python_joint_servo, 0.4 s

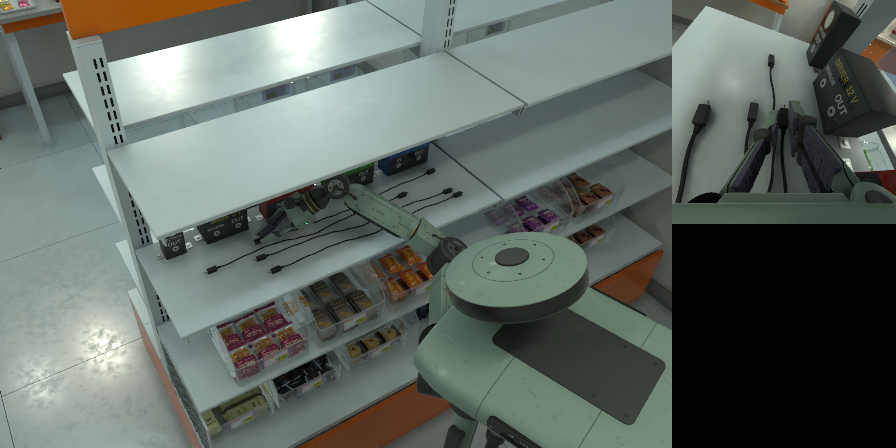R joints 63 90 -66 87 -61 66 -57, 845 -40 49, 46 70 -55, 89 -32 33, 12. Torso joints 598. Base. Camera -132 809 1251, 48 -57 -67, -76 -65 1
arm.servo_j([1.106, 1.568, -1.154, 1.515, -1.066, 1.147, -0.992])
arm.gripper.move(0.012)
torso.move(0.598)
base.move(0.000, 0.000, 0.000)

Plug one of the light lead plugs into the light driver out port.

arm.servo_j([1.258, 1.713, -1.216, 1.809, -1.243, 0.866, -0.409])
arm.gripper.move(0.000)
